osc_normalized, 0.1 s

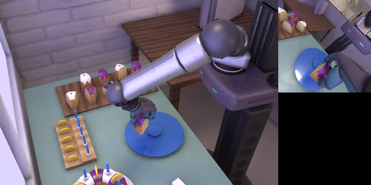R 430 53 139, 0 0 -100, -91 -42 0, 51, tips 15 14 125, 24 80 125, 6 80 126, -10 41 59, -21 41 54. Base. Camera 658 795 945, -21 -73 -65, -96 29 0

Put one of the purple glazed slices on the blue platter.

[-0.009, -0.004, -0.069, 0.009, 0.005, 0.000, 0.26, 0.000, 0.000, 0.000, 0.000, 0.000, 0.000, 0.000, 0.000, 0.000, 0.000, 0.000, 0.000, 0.000, 0.000, 0.000, 0.000, 0.000, 0.000]
